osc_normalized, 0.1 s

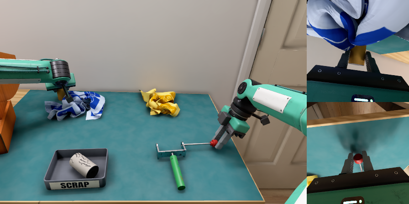R 713 -321 26, -13 33 -93, -93 -37 0, 23. L 835 368 57, 56 47 -68, -65 76 -1, 40. Camera 90 -229 524, 84 19 -51, 25 -97 5

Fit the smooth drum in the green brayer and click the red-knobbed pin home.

[0.000, 0.000, 0.000, 0.000, 0.000, 0.000, 0.99, 0.001, 0.000, 0.025, -0.013, 0.015, 0.011, 0.45]
